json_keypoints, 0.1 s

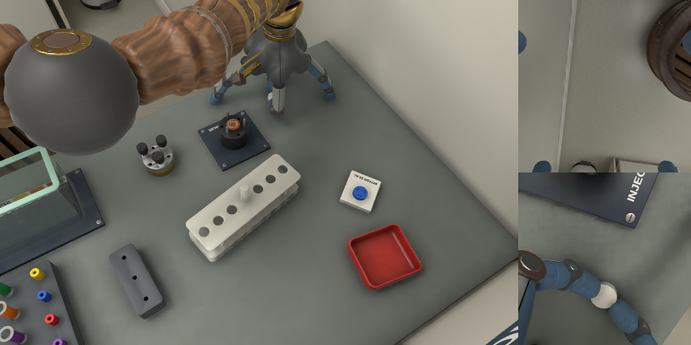R 699 -9 7, 0 0 -100, -14 99 0, 20, tips 0 -20 163, 126 0 172, 0 20 163, -126 0 171. L 467 357 110, 0 0 -100, 0 -100 0, 195, tips 0 110 179, 110 0 179, 0 -110 179, -110 0 179. Base. Camera 688 -595 688, -1 50 -86, 100 6 2
{"right": {"points": [698.7, -8.9, 127.0, 701.5, -29.0, 7.1, 696.0, 10.8, 7.0], "thumb": [0.0, -19.6, 162.5], "index": [126.2, 0.1, 171.6], "middle": [0.3, 20.1, 162.8], "ring": [-125.5, -0.2, 171.5]}, "left": {"points": [466.7, 357.6, 229.7, 466.8, 249.3, 110.3, 466.8, 464.7, 109.2], "thumb": [0.0, 109.8, 178.8], "index": [109.8, 0.0, 178.8], "middle": [0.0, -109.8, 178.8], "ring": [-109.8, 0.0, 178.8]}, "base": [0.0, 0.0, 0.000]}

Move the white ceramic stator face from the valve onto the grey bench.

{"right": {"points": [698.0, -9.9, 118.8, 699.5, -22.8, -1.1, 695.9, 2.6, -1.2], "thumb": [0.0, -17.0, 160.4], "index": [125.4, 0.3, 172.0], "middle": [0.3, 16.1, 160.8], "ring": [-125.2, 0.1, 172.0]}, "left": {"points": [467.0, 357.5, 229.5, 467.1, 249.3, 110.0, 467.1, 464.7, 109.1]}, "base": [0.0, 0.1, 0.000]}
